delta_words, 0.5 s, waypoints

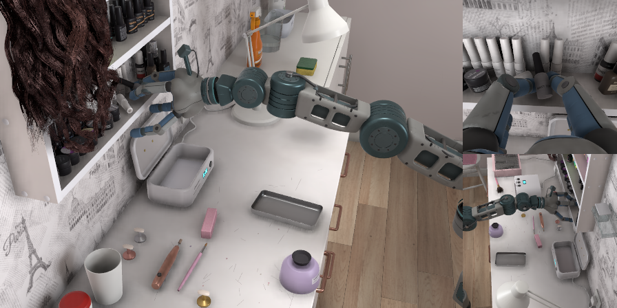R -204 539 1066, -95 21 23, 31 69 65, 76, tips 0 -12 158, 23 0 166, 0 83 158, -83 0 157. Camera 1612, 0 54 84, 100 -1 0

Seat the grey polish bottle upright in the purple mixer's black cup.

R right 63 up 4 near 18 close 3t500503499i496500499m500501500r500500500
